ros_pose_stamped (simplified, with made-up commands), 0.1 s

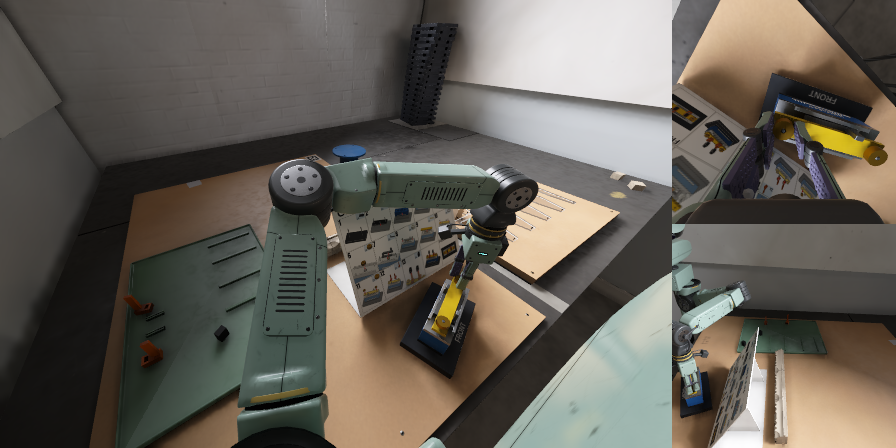R 379 -494 126, -2 0 -100, -64 77 1, 26. Base. Camera 229 -45 576, 67 -41 -62, -52 -86 0
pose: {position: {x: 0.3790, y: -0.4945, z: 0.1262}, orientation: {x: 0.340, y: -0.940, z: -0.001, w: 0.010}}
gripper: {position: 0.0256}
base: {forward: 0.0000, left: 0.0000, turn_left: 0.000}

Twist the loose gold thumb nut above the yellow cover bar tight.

pose: {position: {x: 0.3789, y: -0.4944, z: 0.1257}, orientation: {x: 0.343, y: -0.939, z: 0.001, w: 0.010}}
gripper: {position: 0.0131}
